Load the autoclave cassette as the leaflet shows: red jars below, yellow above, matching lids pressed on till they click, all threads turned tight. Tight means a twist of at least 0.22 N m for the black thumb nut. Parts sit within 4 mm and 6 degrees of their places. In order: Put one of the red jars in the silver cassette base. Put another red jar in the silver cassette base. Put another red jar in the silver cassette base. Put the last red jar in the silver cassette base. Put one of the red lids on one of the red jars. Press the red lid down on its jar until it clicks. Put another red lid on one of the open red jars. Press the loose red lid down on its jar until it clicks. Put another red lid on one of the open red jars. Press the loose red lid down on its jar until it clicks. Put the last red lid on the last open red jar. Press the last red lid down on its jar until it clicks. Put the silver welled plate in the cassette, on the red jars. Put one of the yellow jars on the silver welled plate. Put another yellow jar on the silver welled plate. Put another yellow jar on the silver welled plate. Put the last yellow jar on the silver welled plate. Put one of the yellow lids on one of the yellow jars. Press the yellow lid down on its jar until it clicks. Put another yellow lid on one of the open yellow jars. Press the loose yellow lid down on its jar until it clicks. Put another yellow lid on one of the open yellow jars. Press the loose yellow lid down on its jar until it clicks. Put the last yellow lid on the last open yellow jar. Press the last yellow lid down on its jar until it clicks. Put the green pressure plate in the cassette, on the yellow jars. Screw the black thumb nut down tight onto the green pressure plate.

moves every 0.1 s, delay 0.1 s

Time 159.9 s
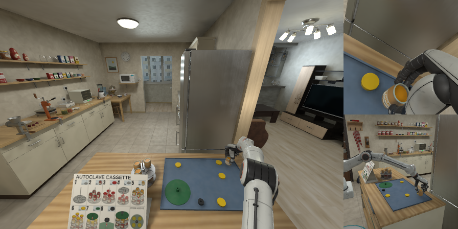C522 R626683447500600501517499598045t521534676i534600678m509601677r486557587l470557578e578594326

R456468490500503500500
R450475488500503500500t502524494r499501496l500501497
R448480488499503500500
R447484488499503500500r500501497l500501497
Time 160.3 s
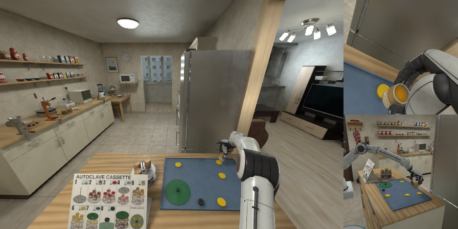C522 R607670443500600502522498598045t521533676i534600678m509600678r486558582l470558575e567576319

R447488488499503500500
R446490487499503500500r500502498
R446492487499504500500
R446494488499504501500
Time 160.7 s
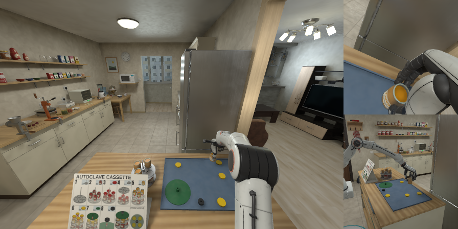C522 R584666438500600502527498596045t521533676i534600678m509600678r486560580l469559572e555565312

R446496488499503501500
R446497488499503500500
R446497488499503500500
R446498487499504501500
